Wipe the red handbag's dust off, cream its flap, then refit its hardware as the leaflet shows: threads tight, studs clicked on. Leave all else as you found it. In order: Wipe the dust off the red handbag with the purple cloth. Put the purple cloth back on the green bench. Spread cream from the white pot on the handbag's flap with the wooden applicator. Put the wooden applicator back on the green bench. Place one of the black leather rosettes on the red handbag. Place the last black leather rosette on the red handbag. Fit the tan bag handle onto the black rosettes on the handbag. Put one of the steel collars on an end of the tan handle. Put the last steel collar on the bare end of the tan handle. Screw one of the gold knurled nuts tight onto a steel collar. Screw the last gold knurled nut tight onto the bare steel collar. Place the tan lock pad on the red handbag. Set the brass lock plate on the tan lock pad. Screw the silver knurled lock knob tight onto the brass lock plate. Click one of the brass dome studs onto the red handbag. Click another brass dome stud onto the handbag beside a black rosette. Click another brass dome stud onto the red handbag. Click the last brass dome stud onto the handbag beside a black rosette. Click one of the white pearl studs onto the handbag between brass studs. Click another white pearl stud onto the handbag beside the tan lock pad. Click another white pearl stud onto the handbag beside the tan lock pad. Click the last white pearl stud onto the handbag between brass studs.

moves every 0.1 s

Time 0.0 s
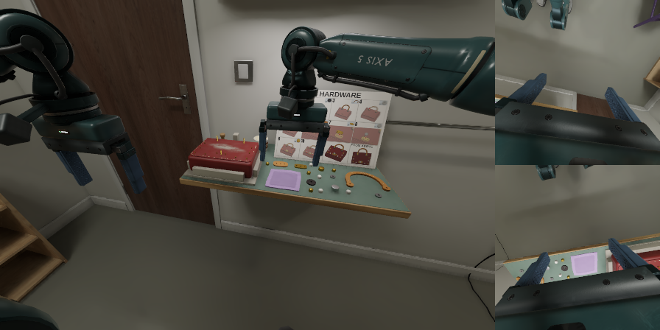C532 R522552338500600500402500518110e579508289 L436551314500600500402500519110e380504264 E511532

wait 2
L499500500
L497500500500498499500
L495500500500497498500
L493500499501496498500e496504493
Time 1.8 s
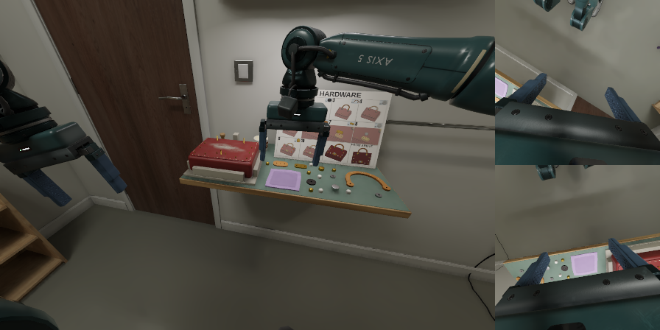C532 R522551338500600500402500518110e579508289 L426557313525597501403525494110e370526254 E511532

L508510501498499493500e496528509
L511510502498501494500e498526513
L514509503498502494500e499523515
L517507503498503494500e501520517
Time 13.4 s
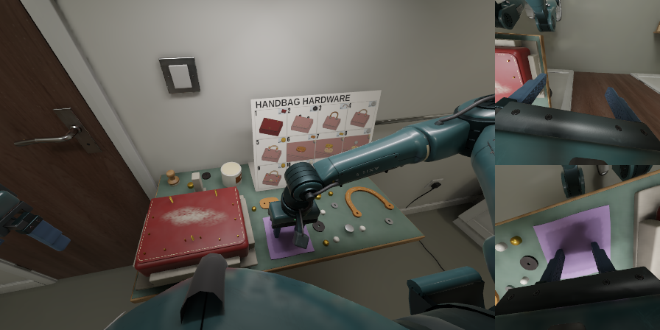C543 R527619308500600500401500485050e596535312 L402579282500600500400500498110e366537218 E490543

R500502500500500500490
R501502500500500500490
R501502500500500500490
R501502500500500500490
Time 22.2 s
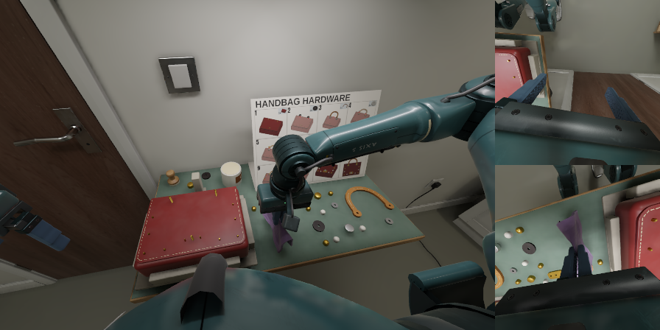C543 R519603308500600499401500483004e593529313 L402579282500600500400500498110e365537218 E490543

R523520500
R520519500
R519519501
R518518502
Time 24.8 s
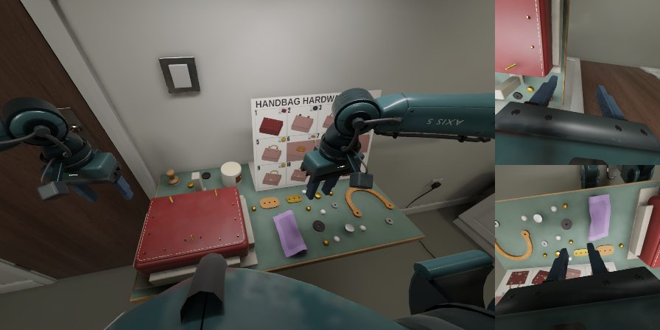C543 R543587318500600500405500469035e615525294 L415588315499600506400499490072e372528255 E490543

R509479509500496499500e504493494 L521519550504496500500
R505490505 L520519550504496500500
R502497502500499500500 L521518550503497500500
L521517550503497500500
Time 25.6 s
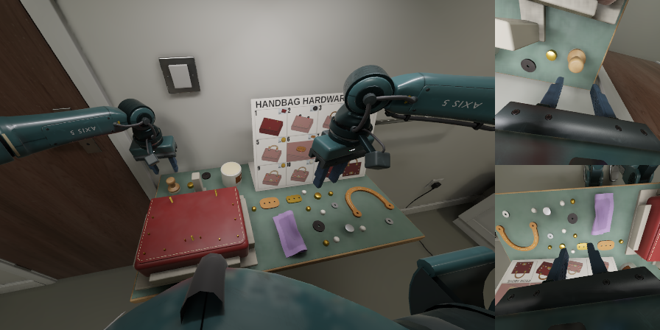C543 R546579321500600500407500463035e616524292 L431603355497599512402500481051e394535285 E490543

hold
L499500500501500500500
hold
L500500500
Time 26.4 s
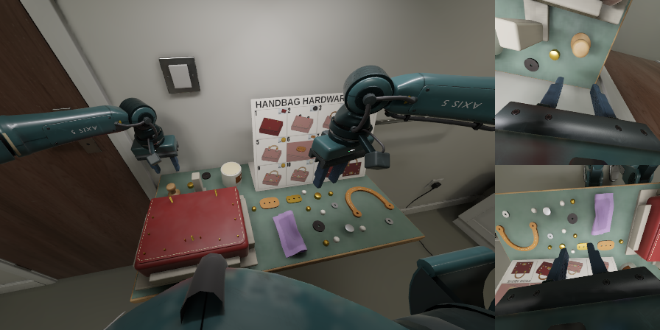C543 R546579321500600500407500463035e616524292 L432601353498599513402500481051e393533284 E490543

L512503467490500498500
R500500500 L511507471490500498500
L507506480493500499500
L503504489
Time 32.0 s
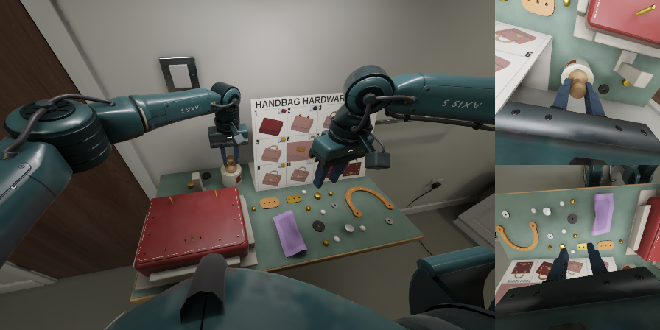C543 R546579321500600500407500463035e616524292 L484596358500600500402500481026e436534302 E490543

L502489494
L503478486
L502473473
L501477461
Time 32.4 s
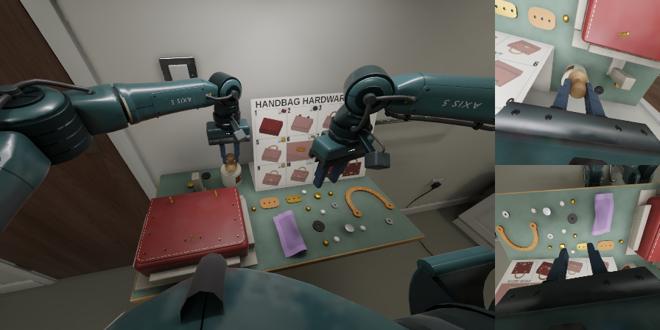C543 R546579321500600500407500463035e616524292 L485588350500600500402500481026e431529301 E490543

L500483454
L498489451
L497493449
L496496448500499499500
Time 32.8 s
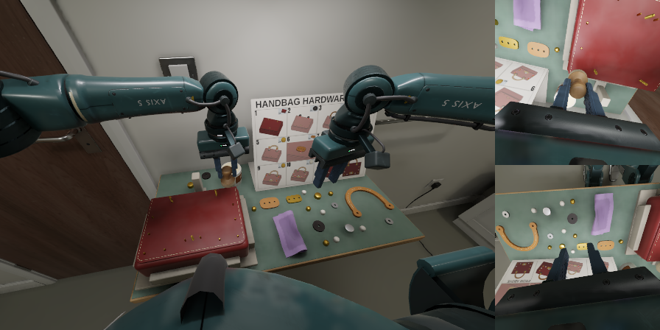C543 R546579321500600500407500463035e616524292 L485584329500600500402500481026e419524297 E490543

L496499449e479490490
L496503453
L498510469
L499516486
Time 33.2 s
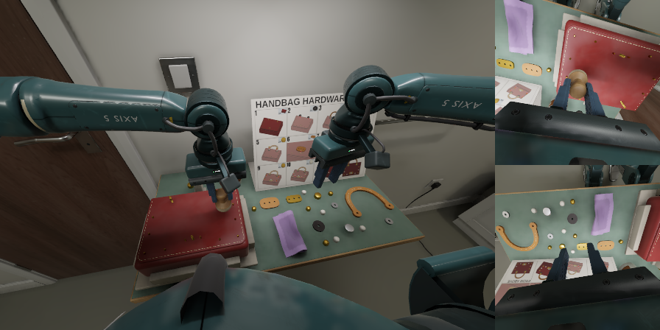C543 R546579321500600500407500463035e616524292 L484586313500600501402500480026e412521294 E490543

L500517496
L500513499
L500507500
hold
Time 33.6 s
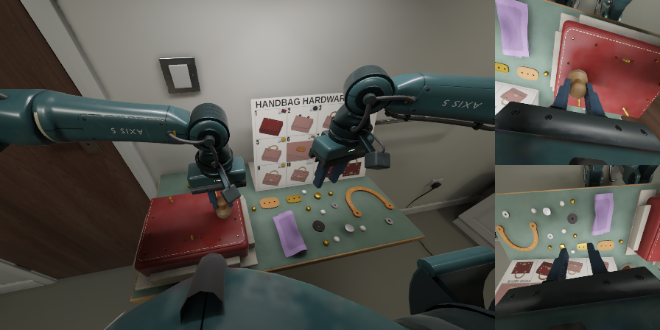C543 R546579321500600500407500463035e616524292 L484591313500600500402500480026e412524294 E490543

hold
L500500500
L500501500
L499502500
L490502498
L480503497
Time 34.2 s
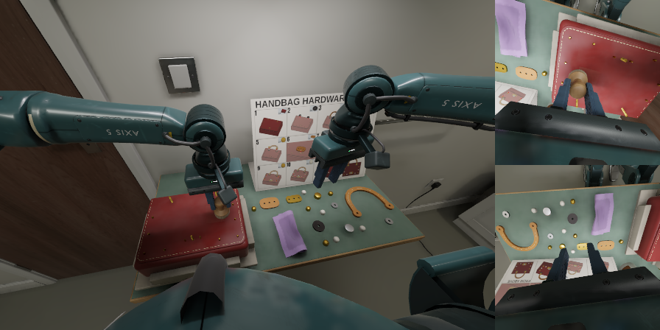C543 R546579321500600500407500463035e615524292 L481591312500600500402501480026e410524294 E490543

L474503496
L472502495
L471502494
L470502494
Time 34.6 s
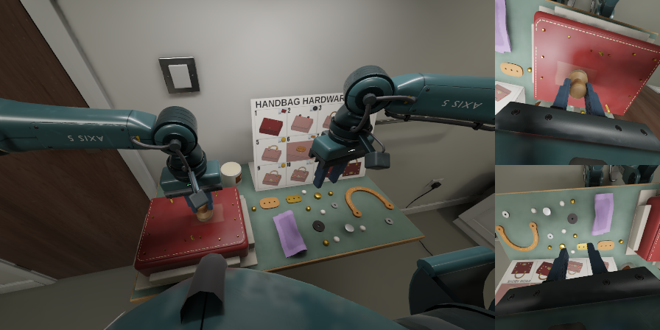C543 R546579321500600500407500463035e616524292 L472591310501600501402501480026e401525288 E490543

L471502495
L471502495
L471502495
L471502495
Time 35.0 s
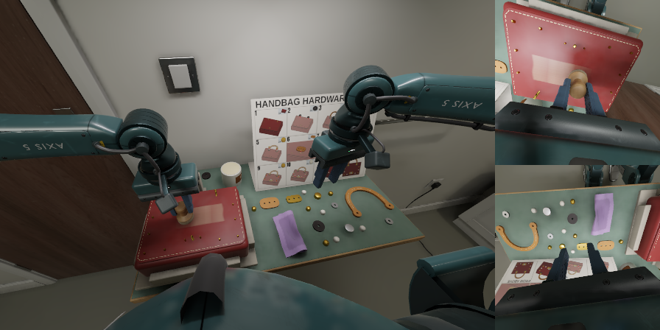C543 R546579321500600500407500463035e616524292 L459591308501600500402501480026e391526281 E490543

L471502494
L472503494
L476503493
L483502492
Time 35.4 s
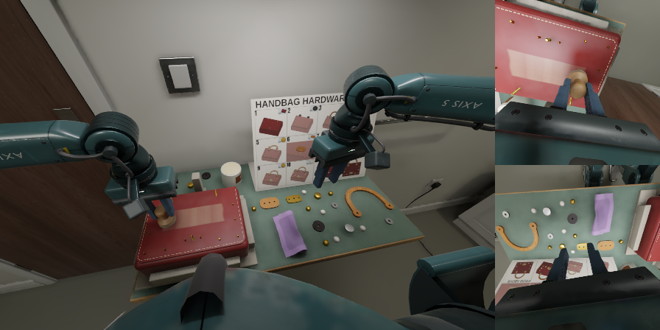C543 R546579321500600500407500463035e616524292 L448591305501600501402501480026e382527272 E490543

L498502493
L512502496
L522502500
L527502503
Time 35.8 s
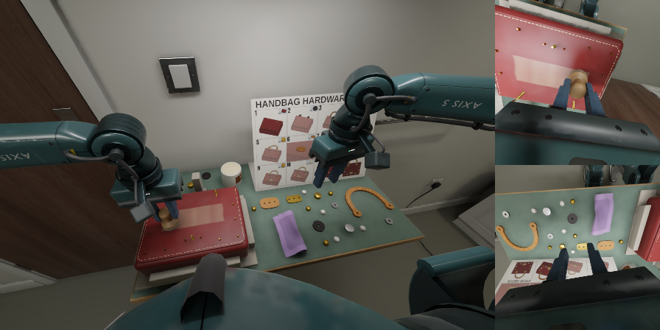C543 R546579321500600500407500463035e616524292 L452591304500600500402500480026e384527274 E490543

L529502504
L529502505
L529502505
L529502505
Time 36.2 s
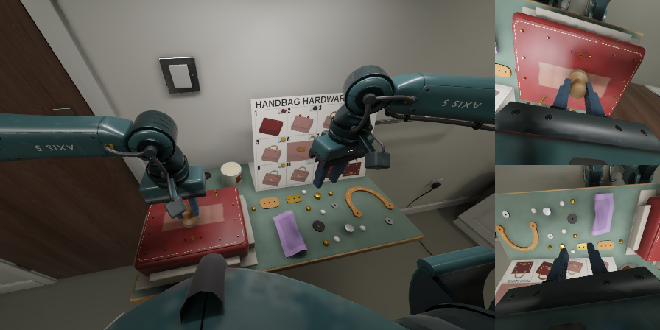C543 R546579321500600500407500463035e616524292 L465591307500600500402500480026e393526283 E490543

L529502505
L528502506
L528502505
L528502505
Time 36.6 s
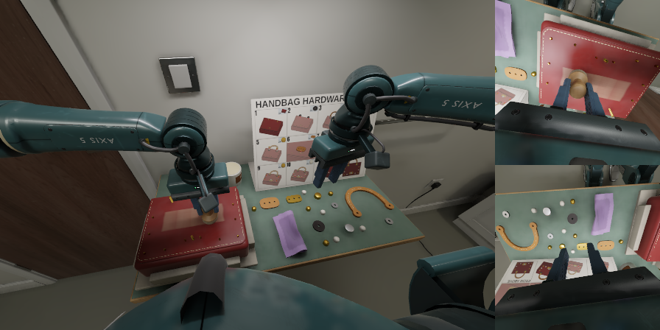C543 R546579321500600500407500463035e616524292 L477591309500600500402500480026e403526291 E490543

L526502505
L522502504
L514502502
hold
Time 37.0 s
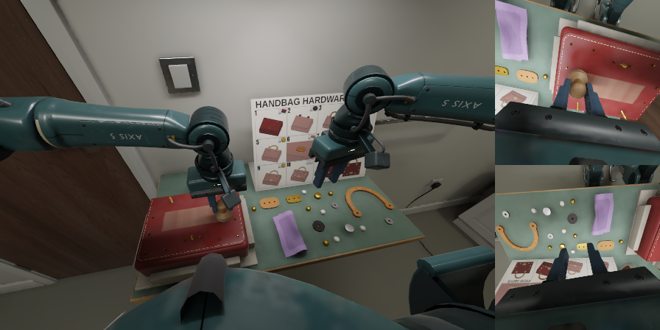C543 R546579321500600500407500463035e616524292 L484591310500600500402500480026e411527295 E490543

hold
hold
L493494505
L484487511
L471486520
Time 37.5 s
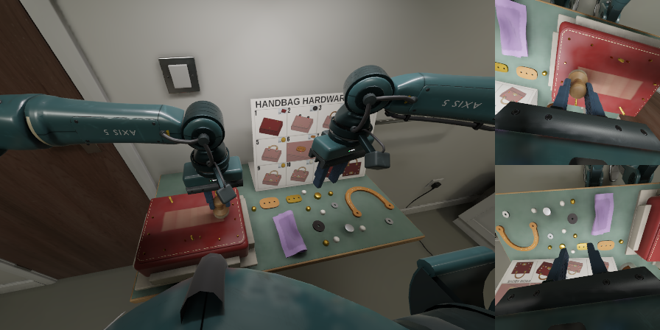C543 R546579321500600500407500463035e615524292 L482589312500600500402500480026e409526293 E490543

L461491526
L456495529
L455498529
L456499529500501501500
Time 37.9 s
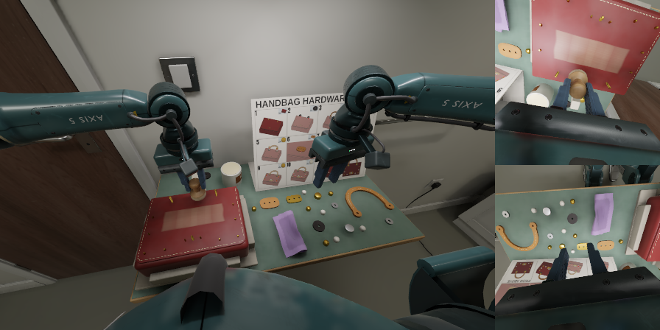C543 R546579321500600500407500463035e616524292 L464586324501600500402501480026e398527287 E490543

L456499529
L456501529
L456506528e490502492
L463519524
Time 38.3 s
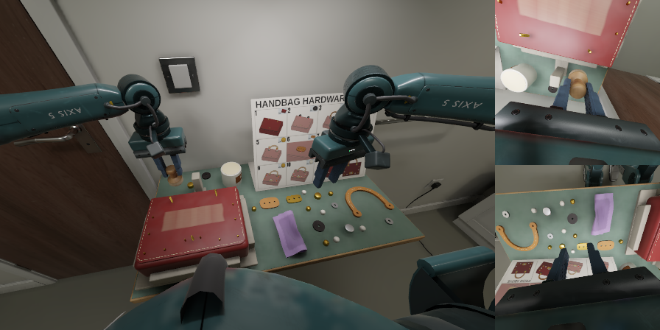C543 R546579321500600500407500463035e616524292 L445586336501600500402501481026e392528283 E490543

L471531520
L484541511
L494543504
L500534500
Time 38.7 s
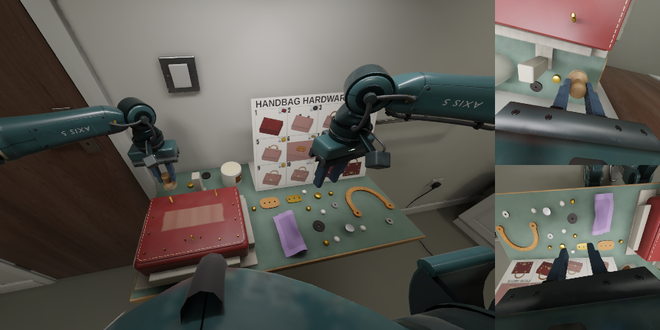C543 R546579321500600500407500463035e616523292 L437602341500600500402500481026e391535283 E490543

L501523500
L500515500
L500512499
L500510500
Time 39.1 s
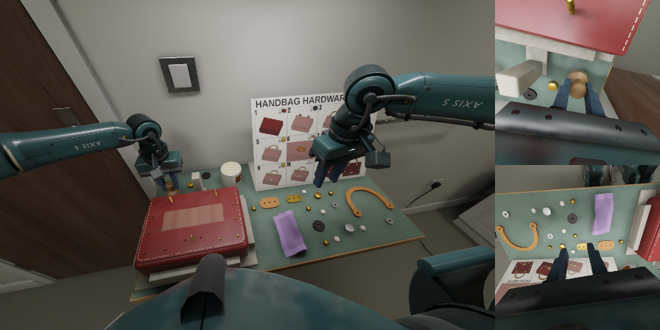C543 R546579321500600500407500463035e616523292 L437609341500600500402500481026e392539283 E490543

L500509500
L500506500
hold
L501501500
hold
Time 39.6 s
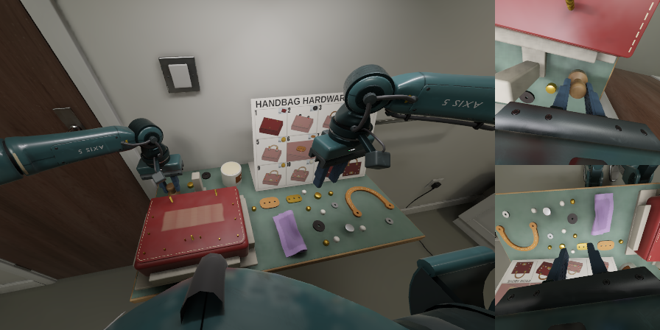C543 R546579321500600500407500463035e616523292 L437612341500600500402500481026e392540283 E490543

L500500500
L500498501
L499495503
L497495508
L495498512
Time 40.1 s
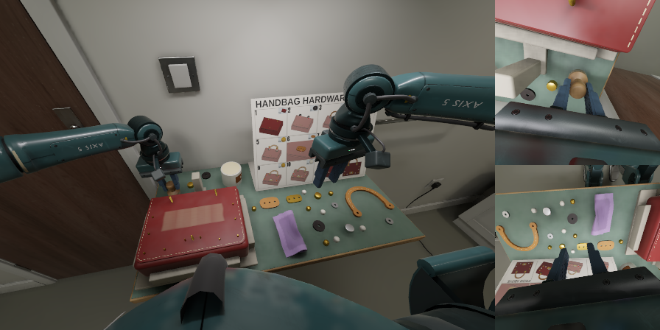C543 R546579321500600500407500463035e616523292 L436611342500600500402500481026e392540284 E490543

L494501513
L495503512
L497504507
L499504503
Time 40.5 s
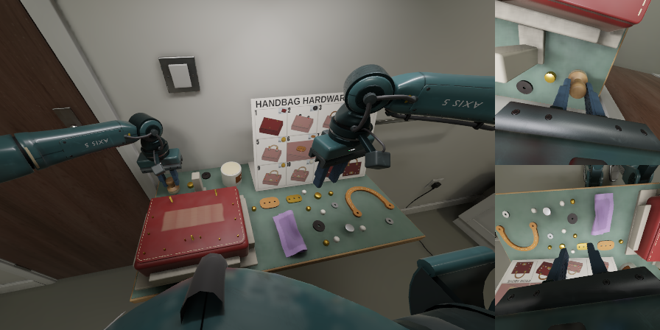C543 R546579321500600500407500463035e616523292 L434611347500600500402500481026e394541285 E490543

hold
hold
hold
L500501500500500500515
hold
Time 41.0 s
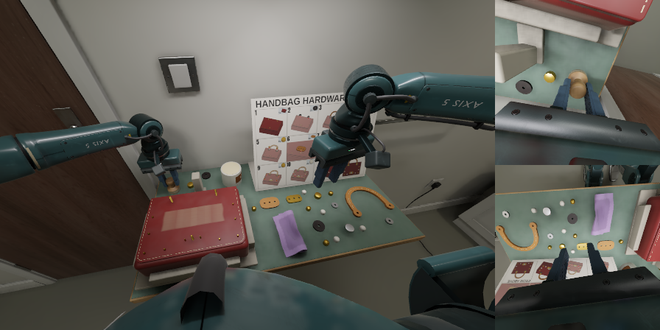C543 R546579321500600500407500463035e616523292 L434612347500600500402500481026e395541286 E490543

hold
hold
L500493500
L500480500
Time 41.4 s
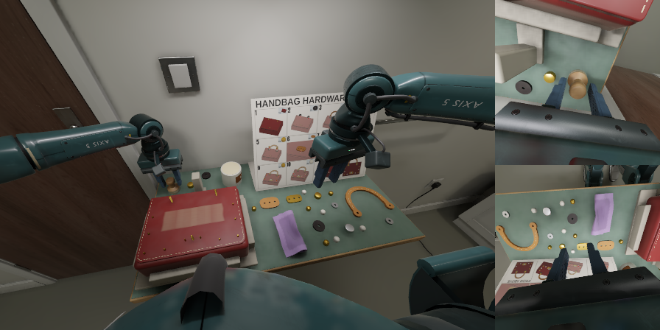C543 R546579321500600500407500463035e616523292 L434611347500600500402500481041e394541285 E490543

L507474505501500500500
L521480514504500501500
L534492521507500502507
L541503526510500502500
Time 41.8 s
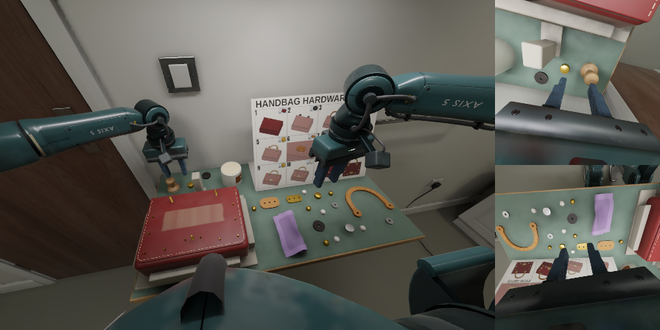C543 R546579321500600500407500463035e616523292 L440604351499600504402500481041e399538289 E490543

L541512527511500502500e532503519
L539518526510500501500
L531519520508500501500
L519520511
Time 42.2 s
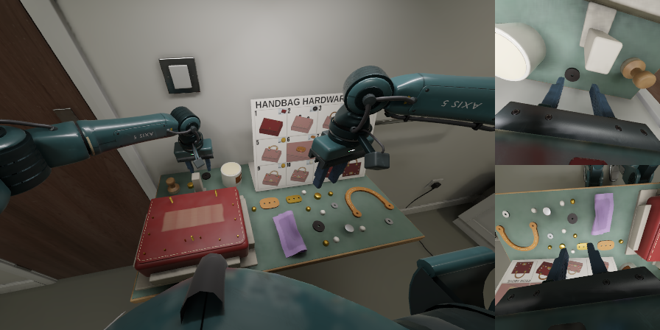C543 R546579321500600500407500463035e616524292 L456609362497598518402500481048e412541296 E490543

L508515505
hold
hold
L500500500
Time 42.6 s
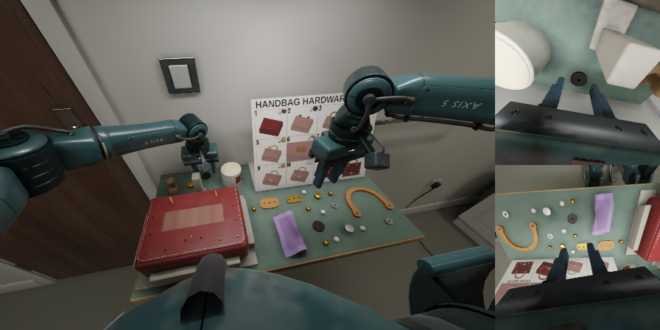C543 R546579321500600500407500463035e616524292 L459614364496598520402500481048e415543297 E490543

hold
L499503501
L498509503
L498513504
L499513502
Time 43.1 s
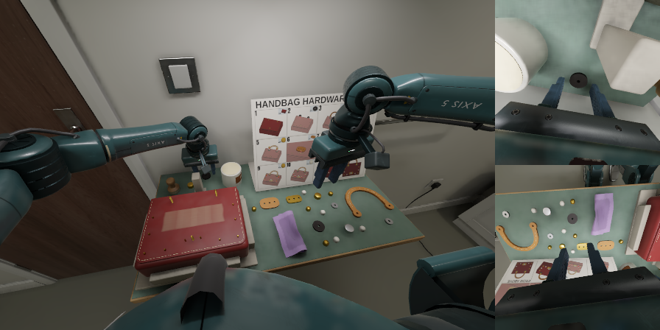C543 R546579321500600500407500463035e616524292 L459616365496598520402500481048e416545297 E490543

L500509500
L500504500501500500500
hold
hold
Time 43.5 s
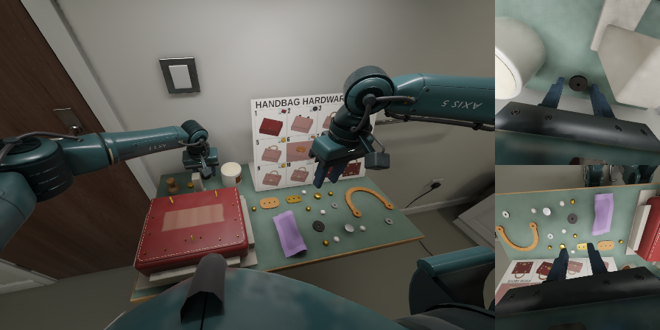C543 R546579321500600500407500463035e616524292 L459619365496598521402500481048e416546297 E490543

L500502500500500500460
L500502500500500500460
L500502500500500499460
L500502500500500499462
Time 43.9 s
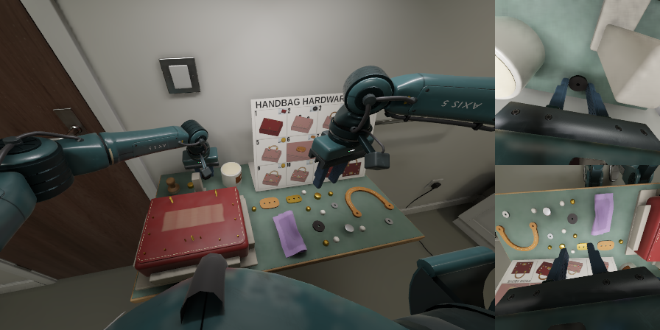C543 R546579321500600500407500463035e616524292 L458619365496598521402500481032e416546297 E490543

hold
hold
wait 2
L501488499
L501472498
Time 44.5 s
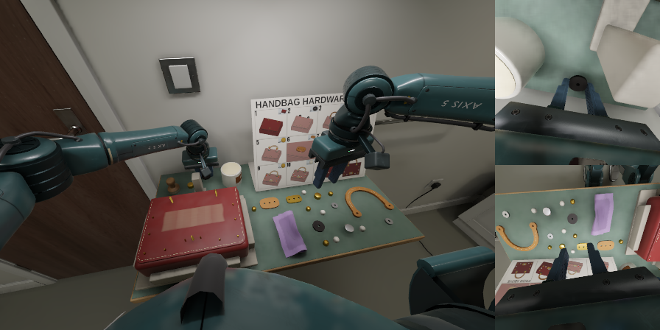C543 R546579321500600500407500463035e616524292 L459618365496598520402500481031e415545297 E490543

L500456495
L500451489
L497453480
L494458471
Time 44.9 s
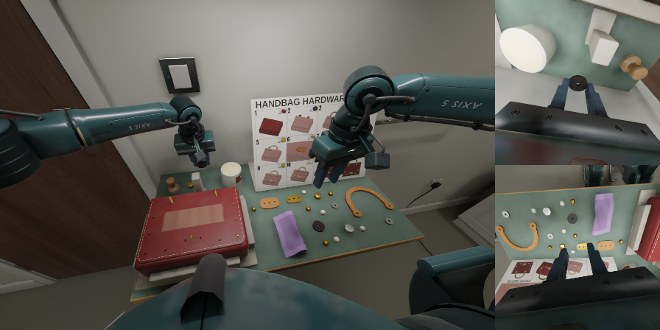C543 R546579321500600500407500463035e616524292 L459601362497598521402501481031e409535295 E490543

L490467462
L487474456
L485481452
L485484450
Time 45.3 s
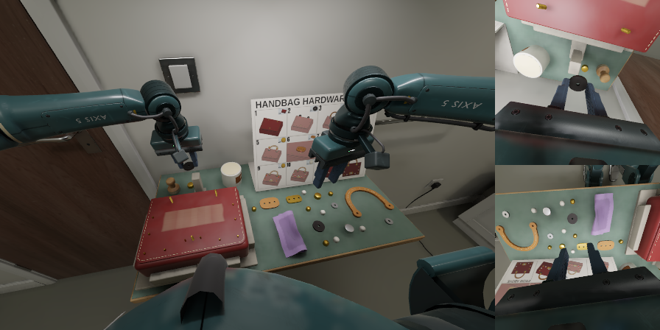C543 R546579321500600500407500463035e616524292 L454587343497598521402501481031e396528286 E490543

L485485450499500501500e472487473
L486486454
L489489463
L492493474
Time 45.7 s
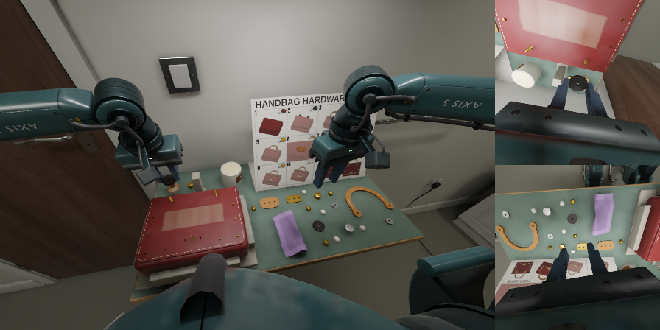C543 R546579321500600500407500463035e616524292 L449581324496598521402500481031e386523275 E490543

L496497487
L499499496
hold
hold
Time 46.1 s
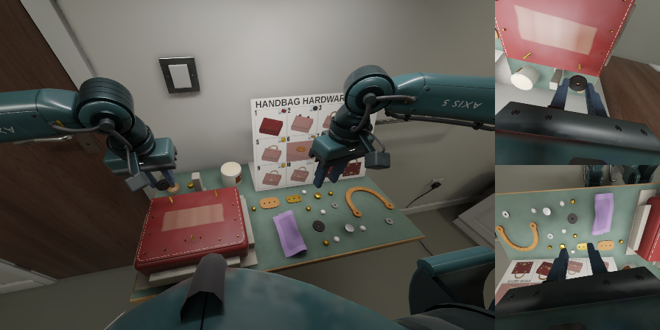C543 R546579321500600500407500463035e616524292 L447580320496598520402500481031e384523273 E490543

L500511500
L500522500
L500526500
L500523500
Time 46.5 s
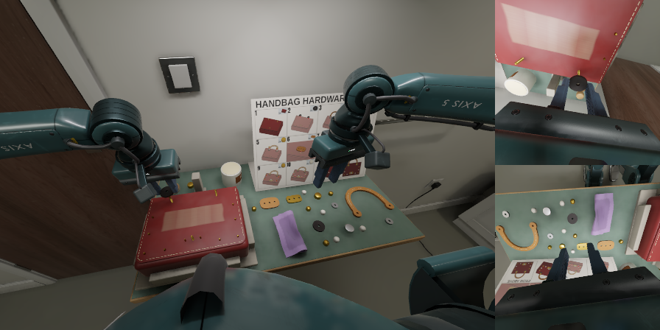C543 R546579321500600500407500463035e616524292 L447588320496598520402500481031e384526274 E490543

L500518500
L500513500
hold
L500502500
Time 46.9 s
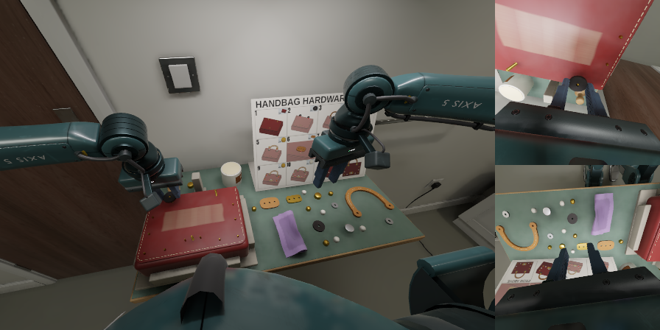C543 R546579321500600500407500463035e616524292 L447593320496598520402500481031e384529275 E490543

hold
hold
L500505500
L500510500
L500513500
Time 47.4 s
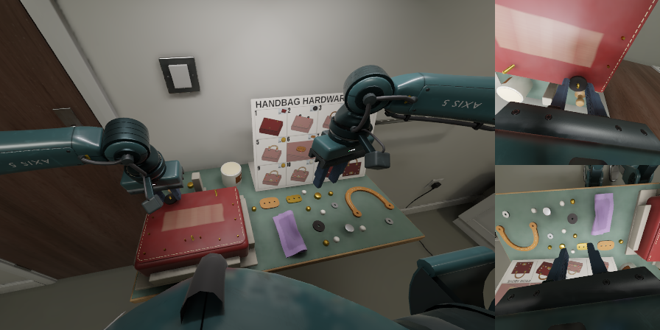C543 R546579321500600500407500463035e616524292 L447595320496598520402500481031e384530275 E490543

L500512500
L500508500
hold
hold
